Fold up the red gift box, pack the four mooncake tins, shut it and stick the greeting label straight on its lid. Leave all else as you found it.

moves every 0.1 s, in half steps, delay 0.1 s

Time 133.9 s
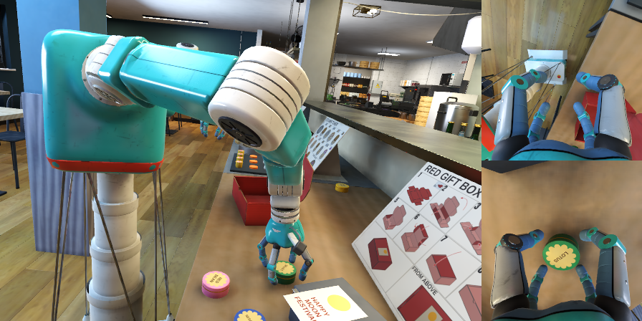C514 R536596397511599502418508556074t500456623i543500623m500543623r456500623e508501339 L478549539484599495547512588061t500538623i538500623m500463623r463500623e440475593

hold
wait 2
Rt500504500i496500500m500496500r504500500
Rt500512500i488500500m500488500r512500500
Rt500512500i488500500
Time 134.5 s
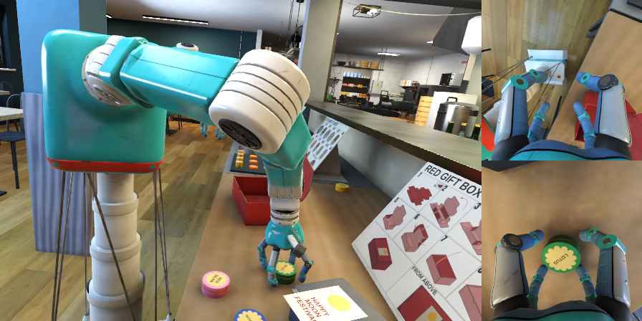C514 R536596397512599502418508556071t500458623i542500623m500542623r458500623e508502340 L478549539484599495547512588061t500538623i538500623m500463623r463500623e440475593

Rt500512500i488500500m500488500r512500500
Rt500502500i497500500m500497500r503500500
Rt500507498i490500497m500489497r511500497
Rt500513495i480500493m500479493r520500493
Rt500517493i476500490m500475490r525500490
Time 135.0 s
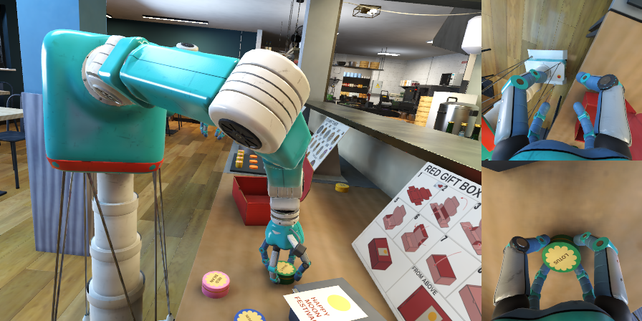C514 R536596397512599502418508556053t500468623i532500623m500533623r466500623e508502340 L478549539484599495547512588061t500538623i538500623m500463623r463500623e440475593

Rt500516494r524500491
Ri478500491
R497492500
R494468498
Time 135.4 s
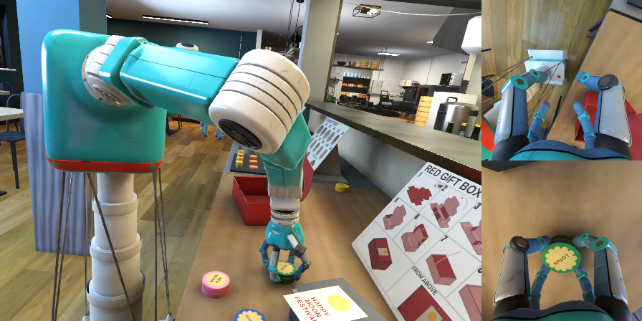C514 R536596397512599502418508556050t500469622i531500623m500532623r467500622e508502340 L478549539484599495547512588061t500538623i538500623m500463623r463500623e440475593

R492440497
R487416500e488448483
R486404509
R488418536
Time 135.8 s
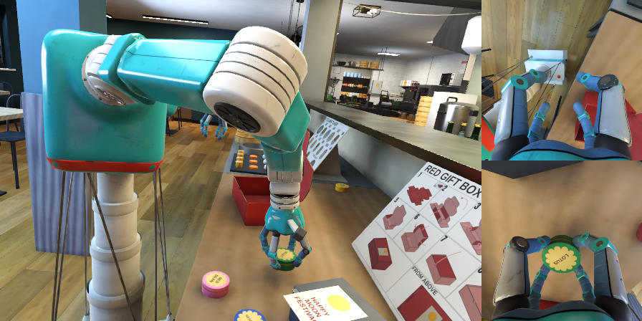C514 R535584397512599502418509556050t500469622i531500623m500532623r467500622e506494337 L478549539484599495547512588061t500538623i538500623m500463623r463500623e440475593

R492444564
R499468589
R504486602
R502492608e558518586
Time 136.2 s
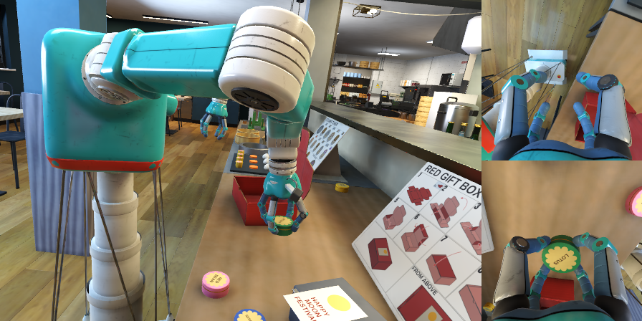C514 R533572409512599502418509556050t500469622i531500623m500532623r467500622e511491343 L478549539484599495547512588061t500538623i538500623m500463623r463500623e440474593

R502492608e552514594
R503492607e544516595
R503494607e536518596
R500496607e529516599
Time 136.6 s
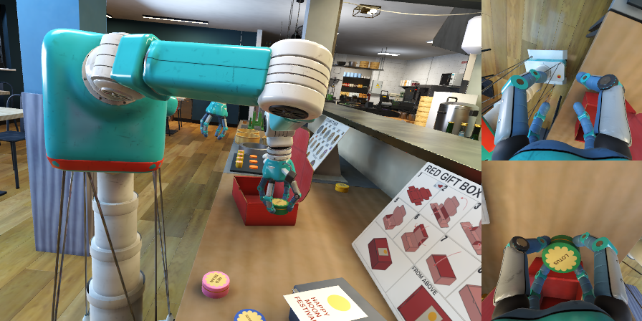C514 R534570433512599502418509556050t500469622i531500623m500532623r467500622e523495363 L478549539484599495547512588061t500538623i538500623m500463623r463500623e440475593

R499494609e522512598
R496496606e513514600
R496494606e505512604
R496496606501500498500e498512600
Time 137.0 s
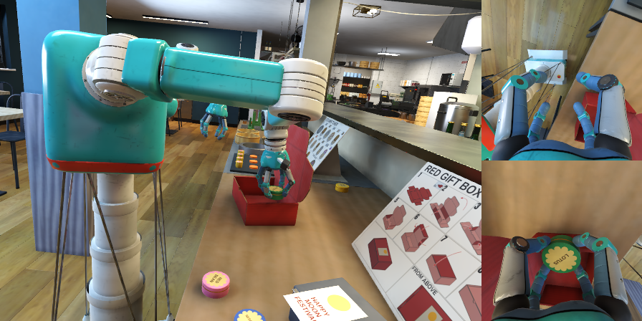C514 R534570457511599502418508556050t500469622i531500623m500532623r467500622e528498386 L478549539484599495547512588061t500538623i538500623m500463623r463500623e440475593

R496498606e490510600 L497498500
R496496606
R495498604
R498510590
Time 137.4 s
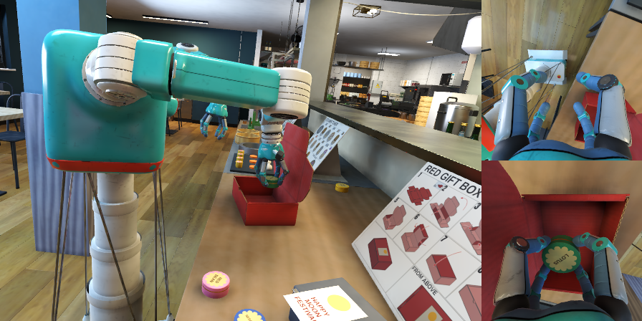C514 R533570481511599502418508556050t500469622i531500623m500532623r467500622e525500409 L478549539484599495547512588061t500538623i538500623m500463623r463500623e440475593

R504530572501500498500
R509558544m499476490
R513578520m499476490
R511574506m499476490
